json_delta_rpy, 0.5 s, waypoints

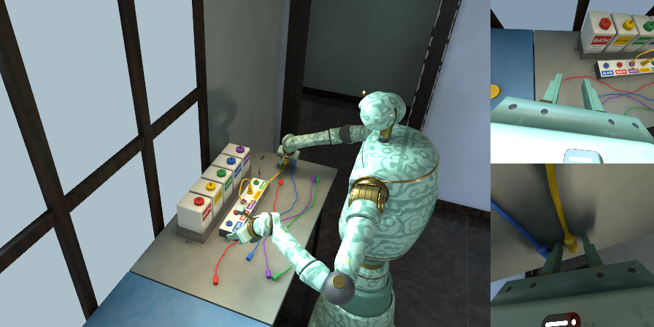R 541 -471 20, 20 -42 -88, 98 10 17, 39. L 471 366 264, 70 -22 -68, -30 -96 0, 38. Base. Camera 23 1351 1346, 31 -75 -58, -92 -39 1

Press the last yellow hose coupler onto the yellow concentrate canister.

{"right": {"position": {"x": 0.5, "y": 0.4, "z": 3.3}, "grip": 0.00}, "left": {"position": {"x": 0.1, "y": 0.0, "z": 0.0}}, "base": {"forward": -0.1, "left": 0.1, "turn_left": 0.0}}
